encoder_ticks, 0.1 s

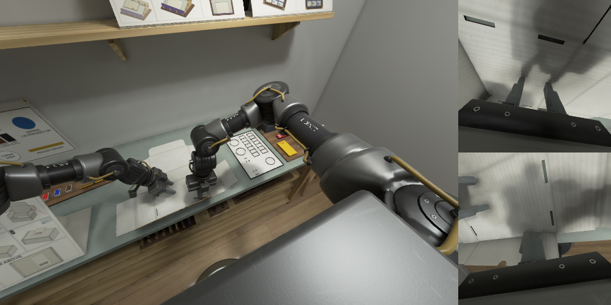R joints 86 14 -111 104 -57 -7 -4, 449 -47 43, -2 21 -98, 1 -98 -21, 0. L joints 86 18 -120 85 -35 8 69, 547 61 18, 1 -43 -90, 100 1 0, 40. Torso joints 777. Base. Head -25 48. Camera 118 -32 651, 61 -28 -74, -42 -91 0
3030,2210,783,3229,1400,1968,2007,0,3022,2252,681,3012,1654,2137,2838,40,777,0,0,2048,1765,2596

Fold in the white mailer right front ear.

3027,2197,778,3217,1399,1986,2010,0,3010,2244,674,2996,1657,2137,2830,40,777,0,0,2048,1765,2596
